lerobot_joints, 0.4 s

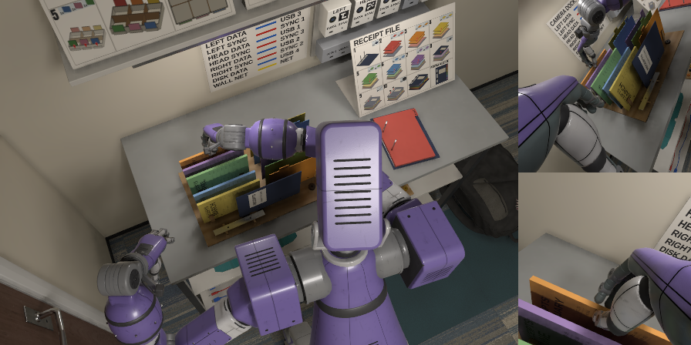R joints 114 -10 -92 56 -123 59 -105, 610 220 160, -2 26 -97, 99 11 1, 9, tips 15 36 123, 23 59 125, 6 61 124, -10 41 65. L joints 4 56 83 126 107 -115 -14, 240 420 301, 0 0 -100, -86 51 0, 96, tips 15 12 123, 21 -106 124, 4 -106 125, -13 -107 122. Torso joints 405. Base. Camera -171 244 1432, 45 -11 -89, -30 -95 -4
{"right_j1.pos": 113.7, "right_j2.pos": -10.3, "right_j3.pos": -91.8, "right_j4.pos": 56.3, "right_j5.pos": -123.2, "right_j6.pos": 58.5, "right_j7.pos": -105.2, "right_grip.pos": 10, "right_thumb_x.pos": 15.3, "right_thumb_y.pos": 35.7, "right_thumb_z.pos": 123.5, "right_index_x.pos": 23.3, "right_index_y.pos": 59.5, "right_index_z.pos": 125.1, "right_middle_x.pos": 6.0, "right_middle_y.pos": 60.6, "right_middle_z.pos": 124.3, "right_ring_x.pos": -9.9, "right_ring_y.pos": 40.6, "right_ring_z.pos": 65.4, "left_j1.pos": 3.8, "left_j2.pos": 55.7, "left_j3.pos": 83.0, "left_j4.pos": 126.0, "left_j5.pos": 106.6, "left_j6.pos": -114.8, "left_j7.pos": -14.3, "left_grip.pos": 100, "left_thumb_x.pos": 15.1, "left_thumb_y.pos": 12.0, "left_thumb_z.pos": 123.1, "left_index_x.pos": 21.1, "left_index_y.pos": -105.7, "left_index_z.pos": 124.2, "left_middle_x.pos": 4.0, "left_middle_y.pos": -106.2, "left_middle_z.pos": 125.3, "left_ring_x.pos": -12.5, "left_ring_y.pos": -106.9, "left_ring_z.pos": 121.5, "t1.pos": 405.1, "forward.pos": 0.0, "left.pos": 0.0, "turn_left.pos": 0.0}

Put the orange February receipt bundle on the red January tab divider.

{"right_j1.pos": 112.6, "right_j2.pos": -10.5, "right_j3.pos": -92.6, "right_j4.pos": 55.7, "right_j5.pos": -124.1, "right_j6.pos": 57.5, "right_j7.pos": -104.8, "right_grip.pos": 0, "right_thumb_x.pos": 16.3, "right_thumb_y.pos": 48.7, "right_thumb_z.pos": 119.5, "right_index_x.pos": 22.3, "right_index_y.pos": 52.3, "right_index_z.pos": 123.2, "right_middle_x.pos": 5.9, "right_middle_y.pos": 55.0, "right_middle_z.pos": 122.3, "right_ring_x.pos": -9.9, "right_ring_y.pos": 40.4, "right_ring_z.pos": 62.3, "left_j1.pos": 3.8, "left_j2.pos": 55.7, "left_j3.pos": 83.0, "left_j4.pos": 126.0, "left_j5.pos": 106.6, "left_j6.pos": -114.7, "left_j7.pos": -14.4, "left_grip.pos": 100, "left_thumb_x.pos": 15.0, "left_thumb_y.pos": 12.0, "left_thumb_z.pos": 123.1, "left_index_x.pos": 21.1, "left_index_y.pos": -105.7, "left_index_z.pos": 124.2, "left_middle_x.pos": 4.0, "left_middle_y.pos": -106.2, "left_middle_z.pos": 125.3, "left_ring_x.pos": -12.6, "left_ring_y.pos": -106.9, "left_ring_z.pos": 121.5, "t1.pos": 405.1, "forward.pos": 0.1, "left.pos": -0.2, "turn_left.pos": 0.0}
